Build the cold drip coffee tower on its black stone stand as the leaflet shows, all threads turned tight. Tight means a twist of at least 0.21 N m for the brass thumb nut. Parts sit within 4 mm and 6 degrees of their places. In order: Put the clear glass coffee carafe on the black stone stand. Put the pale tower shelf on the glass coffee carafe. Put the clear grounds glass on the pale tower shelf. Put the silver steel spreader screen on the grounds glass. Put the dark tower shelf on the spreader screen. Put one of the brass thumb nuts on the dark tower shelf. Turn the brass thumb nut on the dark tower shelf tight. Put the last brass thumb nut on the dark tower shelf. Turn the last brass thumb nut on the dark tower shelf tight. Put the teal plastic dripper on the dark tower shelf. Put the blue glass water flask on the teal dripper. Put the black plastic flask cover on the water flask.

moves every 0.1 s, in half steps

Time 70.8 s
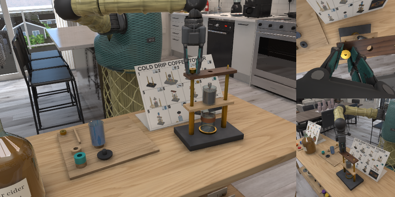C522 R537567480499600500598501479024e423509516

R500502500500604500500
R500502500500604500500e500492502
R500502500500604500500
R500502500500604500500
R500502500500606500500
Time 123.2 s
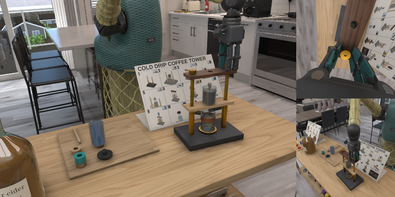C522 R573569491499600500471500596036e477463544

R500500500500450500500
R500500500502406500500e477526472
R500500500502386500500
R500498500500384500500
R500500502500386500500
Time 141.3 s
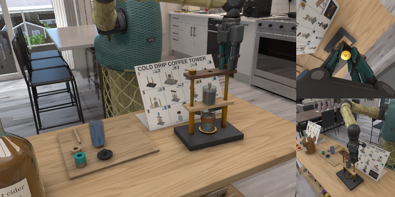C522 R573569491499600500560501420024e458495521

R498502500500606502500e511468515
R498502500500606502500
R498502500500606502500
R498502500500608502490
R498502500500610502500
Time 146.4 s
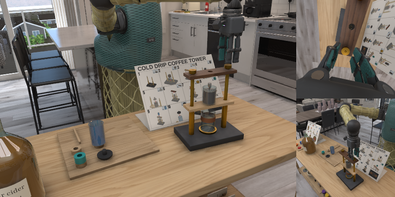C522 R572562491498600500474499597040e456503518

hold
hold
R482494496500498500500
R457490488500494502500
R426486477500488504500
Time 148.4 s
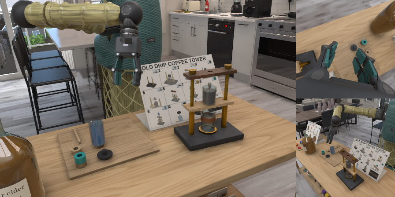C522 R475573461490590459402500522057e369518533

R389548465482458502500
R393552468484460500503
R399562468484462498500
R402570471484464498500
R410580473486466499500
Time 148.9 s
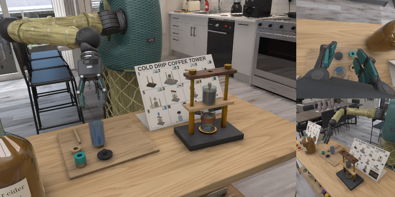C522 R446588452508583445401500485060e342535552

R420590476488470497500
R440594480490478497500
R457592486492486497500
R478578494496492498500
R490560499
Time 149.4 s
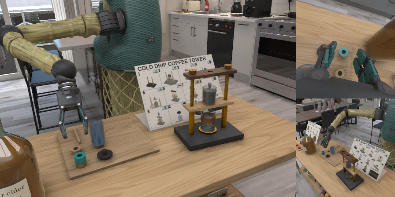C522 R430613447521579442406500466060e334542562

R500538502
R504522504
hold
hold
hold
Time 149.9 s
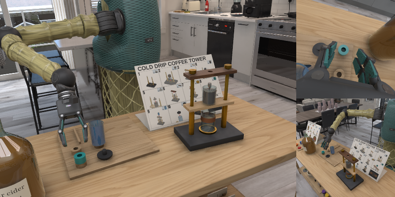C522 R429619447521579442406500466060e334542562

R506500503
R506502501
R509514491
R512528481
R515540473
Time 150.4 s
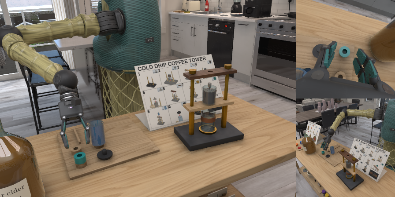C522 R432621445521579442406500466060e337541559

R511544471
R508538475
R504528480
R501516490
R498506498
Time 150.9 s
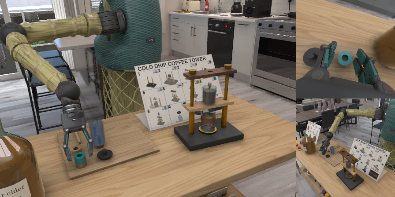C522 R434629439521579442406500466060e342539552

hold
R498500500500500500470
hold
hold
hold
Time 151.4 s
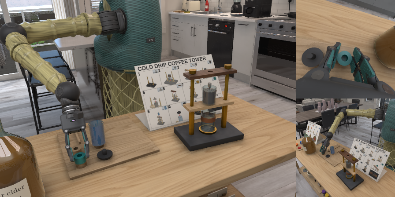C522 R433630439521579442406500466039e342539552

hold
hold
hold
hold
R506496505
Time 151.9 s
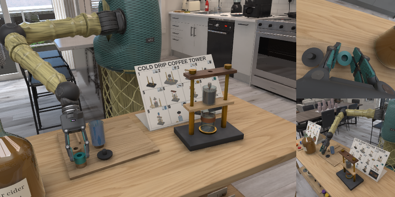C522 R433630439521579442406500466038e342539552

hold
hold
hold
R502480502
R502460502
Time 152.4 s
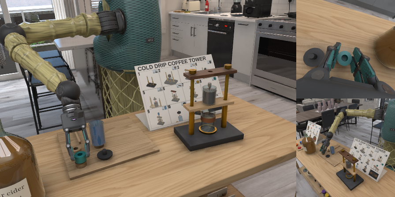C522 R434628439521579442406500466038e342539553

R502436502
R504420502500498500500
R510400505500496500500
R515386507500496502500
R525378510500494502500
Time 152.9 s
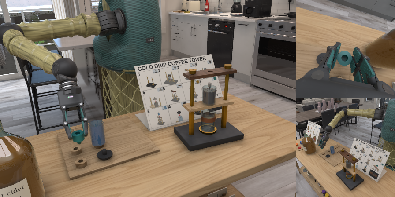C522 R436604440522579442407500464038e338539557

R533382513500494500500
R545384516500494500500
R556390521500494500500
R568398527500494502500
R580406530500492502500e527474472
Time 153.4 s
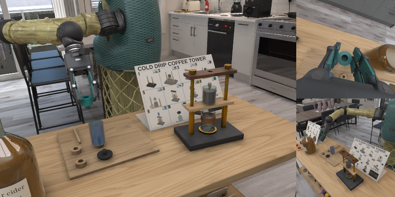C522 R448574445525579444409499459038e341533554

R589418533500492500500e533472469
R597430537500492500500e539468466
R601440540500492500500e541464466
R605452540500492500500e550462463
R609462540500492500500e558462459
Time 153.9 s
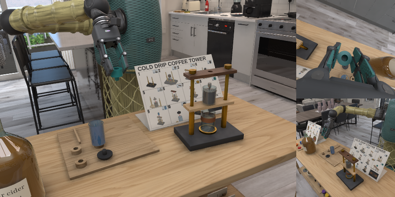C522 R471557454528579445412499453038e353523544

R609472540502492500500
R609478541502492498500
R612480543500492498500
R618482547498492500500
R618488549500492500500
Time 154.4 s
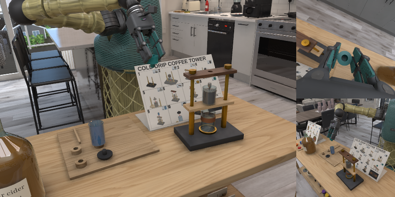C522 R505550465532579448416499447038e372512533

R618498547500494500500e586468464
R616504545500494500500e592474465
R616512545500494500500e591474469
R614518545500494500500e593480471
R606524542500494500500
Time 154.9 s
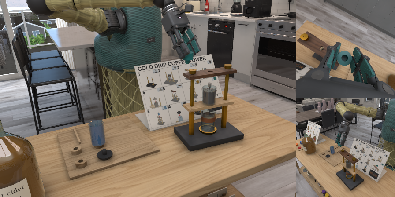C522 R536552477534579450418498442038e397504523

R597528537500494498500
R575528531
R554524523
R535516515498498500500
R521510508
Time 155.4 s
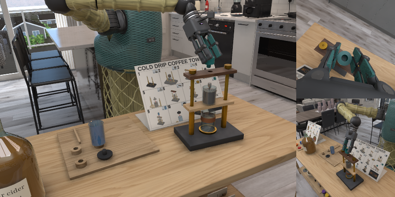C522 R555559484536579450420498440038e414502519

R510504505
hold
hold
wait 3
R498500500
R498502498
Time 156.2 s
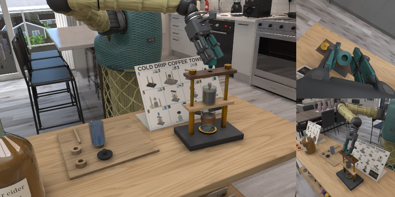C522 R556560484536579450420498440038e415502519

hold
hold
R500498502
hold
R500502502
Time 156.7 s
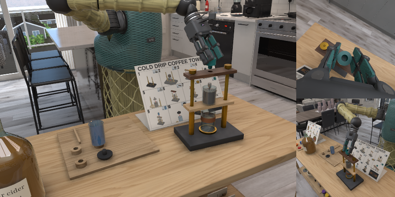C522 R555560484536579450420498440038e415502519

R502510500502500500500
R502514500
R502514500
R502514502
R500516502
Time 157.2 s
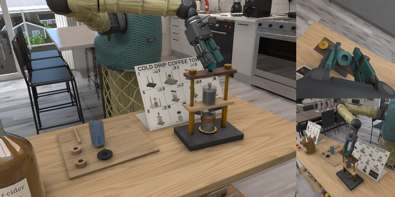C522 R556563484536579451420499440038e415504519

R500516502
R500516500
R502510500
R502504500
hold
hold
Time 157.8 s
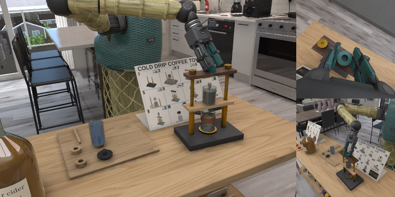C522 R556566484536579451420499440038e415505518

R500500502500500500517
hold
hold
hold
R495490506
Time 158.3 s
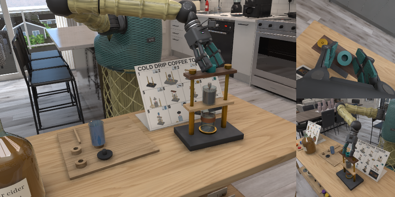C522 R556567484536579451420499440056e415505518

R485476515
R462466524e461498508
R433468530500502500500
R405484525502506500500
R386502517502508500500
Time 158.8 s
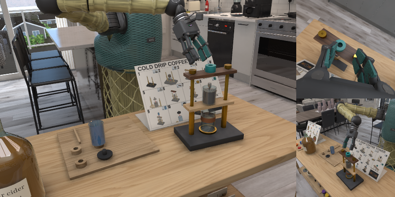C522 R545560489536579450420499441056e401505522

R379522509502510500504
R377532502502512502500
R378540498502514502505
R380544497502516502500
R380546495502516500504
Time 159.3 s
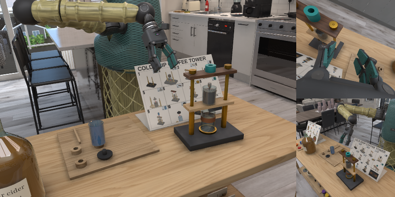C522 R509568491530580447413500450064e373514531

R382552493502514500500
R382554491502514502505
R384554491502516502500
R387552489502516502503
R387554489502514502500
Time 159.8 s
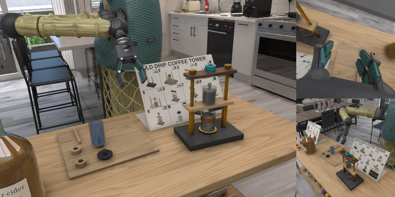C522 R478582489522581445407500463077e348530547

R387556487502512500500
R387560487502512500500
R395558486500510502500
R405558485500506502500
R423552483500504500500
